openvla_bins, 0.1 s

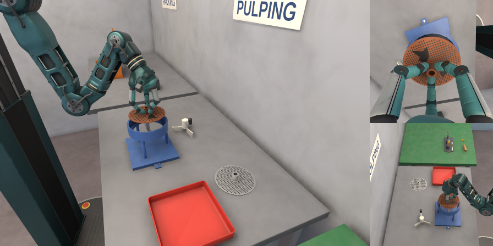R -140 -50 783, 3 85 52, -89 -21 39, 14, tips 0 -14 151, 13 8 151, -14 8 151. Camera 548, -2 -85 -52

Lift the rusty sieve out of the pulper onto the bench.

139 128 127 128 128 128 0 128 128 128 128 128 128 128 128 128
